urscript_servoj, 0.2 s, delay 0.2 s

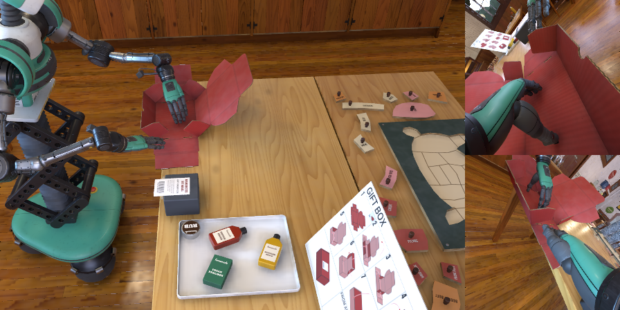R joints -2 44 6 115 69 -66 -35, 441 -275 830, 9 7 -99, 70 71 12, 29, tips 55 104 74, 27 142 100, 4 153 102, -18 144 98, -40 121 87. L joints 45 16 -38 81 56 -71 -47, 556 20 815, 15 1 -99, -23 97 -2, 96, tips 15 11 122, 21 -105 124, 4 -107 125, -13 -107 122, -28 -105 102. Torso joints 246. Base. Camera 715 -1466 1892, 4 75 -66, 100 -6 -1
servoj([-0.0286, 0.7662, 0.1125, 2.0073, 1.2062, -1.1585, -0.6059]) # right
rq_move(179) # right
set_thumb([0.055, 0.104, 0.074]) # right
set_index([0.027, 0.142, 0.100]) # right
set_middle([0.004, 0.153, 0.102]) # right
set_ring([-0.018, 0.144, 0.098]) # right
set_little([-0.040, 0.121, 0.087]) # right
servoj([0.7863, 0.2875, -0.6559, 1.4175, 0.9750, -1.2324, -0.8275]) # left
rq_move(0) # left
set_thumb([0.015, 0.011, 0.122]) # left
set_index([0.021, -0.105, 0.124]) # left
set_middle([0.004, -0.107, 0.125]) # left
set_ring([-0.013, -0.107, 0.122]) # left
set_little([-0.028, -0.105, 0.102]) # left
set_torso([0.246])
set_base([0.000, 0.000, 0.0000])

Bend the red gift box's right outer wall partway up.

servoj([-0.4246, 0.6442, 0.3204, 2.2289, 0.9287, -0.9880, -0.4409]) # right
rq_move(178) # right
set_index([0.027, 0.144, 0.096]) # right
set_little([-0.040, 0.123, 0.084]) # right
servoj([0.7824, 0.2844, -0.6576, 1.4002, 0.9782, -1.2258, -0.8379]) # left
rq_move(23) # left
set_thumb([0.017, 0.008, 0.122]) # left
set_middle([0.004, -0.103, 0.126]) # left
set_little([-0.029, -0.105, 0.102]) # left
set_base([0.000, 0.000, -0.0001])
